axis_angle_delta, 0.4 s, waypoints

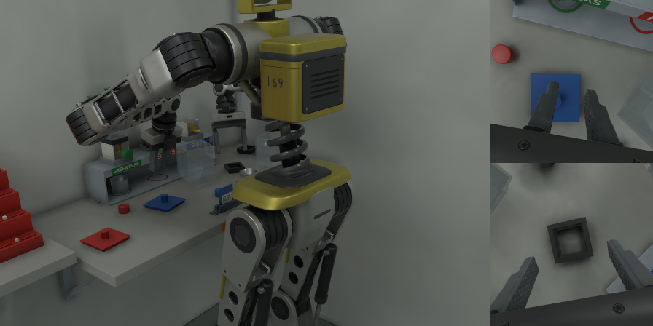R 484 -270 75, -30 17 -94, 48 88 0, 82. L 435 59 113, 29 3 -96, 10 -100 0, 30. Base. Camera -812 870 610, 70 -64 -32, -69 -73 -4

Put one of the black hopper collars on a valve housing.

right position: -0.3 0.1 -1.1; rotation: -0.26 -0.91 0.33 0.2
left position: 0.0 0.0 0.0
base: 0.0 0.0 0.0
